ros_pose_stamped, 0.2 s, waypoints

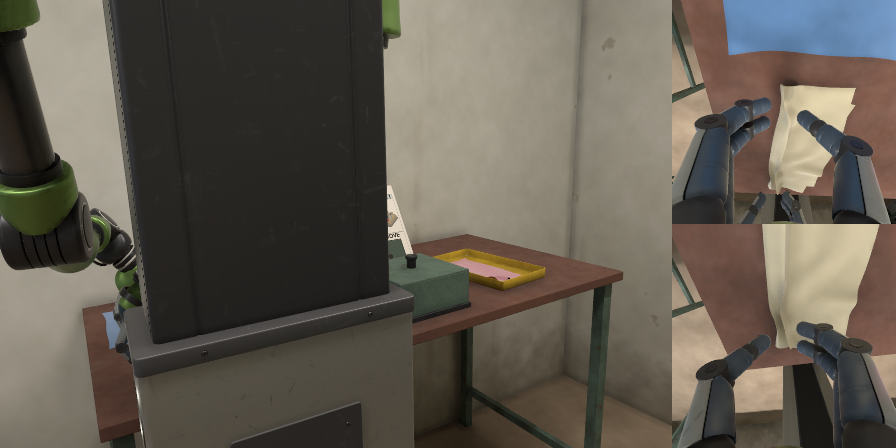R 381 80 56, 0 -1 -100, 0 -100 1, 28, tips 0 -23 146, 12 22 147, -12 22 147. L 561 80 55, 0 1 -100, 1 -100 -1, 29, tips 0 23 145, 12 -22 146, -12 -22 147. Base. Camera -542 132 474, 88 -42 -20, -44 -90 -4
right_pose: {position: {x: 0.3806, y: 0.0796, z: 0.0559}, orientation: {x: 1.000, y: 0.002, z: 0.000, w: 0.003}}
right_gripper: {position: 0.0282}
right_thumb: {thumb_x: 0.0000, thumb_y: -0.0234, thumb_z: 0.1455}
right_index: {index_x: 0.0115, index_y: 0.0220, index_z: 0.1470}
right_middle: {middle_x: -0.0115, middle_y: 0.0217, middle_z: 0.1469}
left_pose: {position: {x: 0.5615, y: 0.0799, z: 0.0553}, orientation: {x: -1.000, y: -0.006, z: -0.001, w: 0.005}}
left_gripper: {position: 0.0285}
left_thumb: {thumb_x: 0.0000, thumb_y: 0.0234, thumb_z: 0.1452}
left_index: {index_x: 0.0115, index_y: -0.0220, index_z: 0.1464}
left_middle: {middle_x: -0.0115, middle_y: -0.0225, middle_z: 0.1465}
base: {forward: 0.0000, left: 0.0000, turn_left: 0.000}

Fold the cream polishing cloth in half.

right_pose: {position: {x: 0.3801, y: 0.0818, z: 0.0559}, orientation: {x: 1.000, y: 0.002, z: 0.000, w: 0.004}}
right_gripper: {position: 0.0279}
right_thumb: {thumb_x: 0.0000, thumb_y: -0.0236, thumb_z: 0.1456}
right_index: {index_x: 0.0115, index_y: 0.0223, index_z: 0.1471}
right_middle: {middle_x: -0.0115, middle_y: 0.0216, middle_z: 0.1470}
left_pose: {position: {x: 0.5609, y: 0.0819, z: 0.0553}, orientation: {x: -1.000, y: -0.006, z: -0.001, w: 0.004}}
left_thumb: {thumb_x: 0.0000, thumb_y: 0.0234, thumb_z: 0.1451}
left_index: {index_x: 0.0115, index_y: -0.0225, index_z: 0.1466}
left_middle: {middle_x: -0.0115, middle_y: -0.0226, middle_z: 0.1465}
base: {forward: 0.0032, left: -0.0101, turn_left: 0.000}
